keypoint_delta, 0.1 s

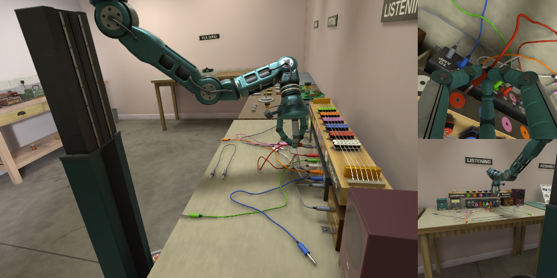R 251 345 748, 7 100 -2, 12 1 99, 8, tips 0 -17 153, 8 5 149, -9 5 150. Base. Camera 505, -4 38 92, 100 10 0

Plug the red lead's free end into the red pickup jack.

R500501500500499508498499492t500515493i492495495m512493493 B500500500
